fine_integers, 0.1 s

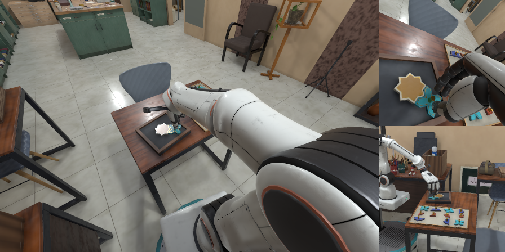R 531 -6 77, 4 -1 -100, 96 -28 4, 20, tips 21 46 177, 34 87 178, 9 87 178, -14 57 94, -30 56 85. Base. Camera 15 127 612, 64 -26 -73, -37 -93 0
53098,-620,7686,24868,18721,358,2040,2147,4559,17691,3392,8736,17830,875,8722,17772,-1391,5700,9355,-3013,5567,8453,0,0,0

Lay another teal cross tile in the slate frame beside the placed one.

53332,-4210,9187,24472,19353,300,2043,2152,4509,17691,3390,8743,17829,875,8731,17770,-1394,5699,9358,-3050,5580,8407,-4,5,1
